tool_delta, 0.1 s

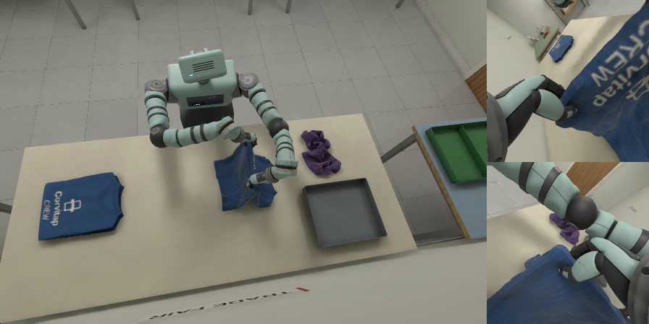R 81 977 508, 1 100 -4, 99 0 16, 2, tips 16 34 102, 19 50 105, 5 49 105. L 111 977 323, 1 100 -4, 99 0 15, 5, tips 13 -32 103, 17 -49 105, 4 -50 105. Base. Camera 1202, 6 92 40, 100 -6 0

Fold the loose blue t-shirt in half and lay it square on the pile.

R502502475499498500498t502528484i497476488m500488494 L503502475500498499495t504471484i500521489m501511495 B500500500
